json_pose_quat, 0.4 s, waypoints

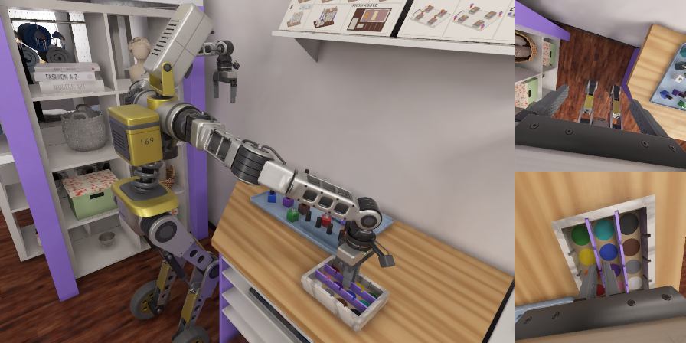R 153 -742 41, 0 0 -100, -100 5 0, 13. L 391 101 334, 0 0 -100, 0 -100 0, 110. Base. Camera -453 -981 628, 64 64 -43, 72 -69 5
{"right": {"position": [0.153, -0.742, 0.041], "rotation": [0.002, -0.689, 0.725, 0.000], "gripper": 0.013}, "left": {"position": [0.391, 0.101, 0.334], "rotation": [0.000, 1.000, 0.000, 0.000], "gripper": 0.110}, "base": [0.000, 0.000, 0.000]}

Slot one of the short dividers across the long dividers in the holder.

{"right": {"position": [0.153, -0.742, 0.049], "rotation": [0.001, -0.689, 0.725, 0.000]}}
